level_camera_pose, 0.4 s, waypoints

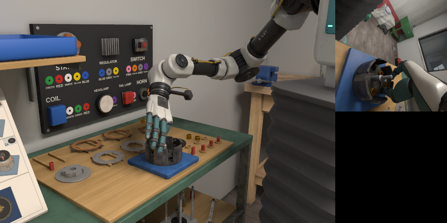R -41 327 810, -38 91 -18, 34 -5 -94, 53, tips 19 31 124, 21 58 125, 4 139 114, -16 134 108, -35 118 91. Base. Camera 405, 0 27 96, 100 -1 0
R490582452462591482534495406053t500500500i500500500m500500500r500500500l500500500 B500500500

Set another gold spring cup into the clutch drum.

R490584452461590482533496406038t500507498i500493497m500499501
